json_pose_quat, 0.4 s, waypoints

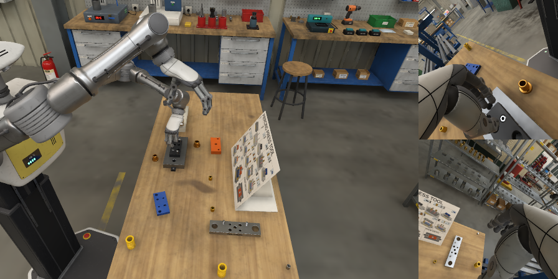R 658 129 573, 0 0 -100, 100 0 0, 104, tips 9 -10 133, 25 112 135, 7 113 135, -11 113 131. L 441 465 103, 3 -1 -100, 0 100 -1, 25, tips 15 -30 134, 26 -71 135, 6 -71 136, -11 -44 71. Base. Camera 918 -565 1031, -20 75 -63, 96 29 3
{"right": {"position": [0.658, 0.129, 0.573], "rotation": [0.000, 0.707, 0.707, -0.001], "gripper": 0.104, "thumb": [0.009, -0.010, 0.133], "index": [0.025, 0.112, 0.135], "middle": [0.007, 0.113, 0.135], "ring": [-0.011, 0.113, 0.131]}, "left": {"position": [0.441, 0.465, 0.103], "rotation": [0.016, -0.001, 1.000, -0.003], "gripper": 0.025, "thumb": [0.015, -0.030, 0.134], "index": [0.026, -0.071, 0.135], "middle": [0.006, -0.071, 0.136], "ring": [-0.011, -0.044, 0.071]}, "base": [0.000, 0.000, 0.000]}

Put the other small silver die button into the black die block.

{"right": {"position": [0.659, 0.130, 0.573]}, "left": {"position": [0.441, 0.465, 0.104], "rotation": [0.015, -0.001, 1.000, -0.004], "thumb": [0.015, -0.029, 0.134], "middle": [0.006, -0.071, 0.135]}, "base": [0.000, 0.000, -0.001]}
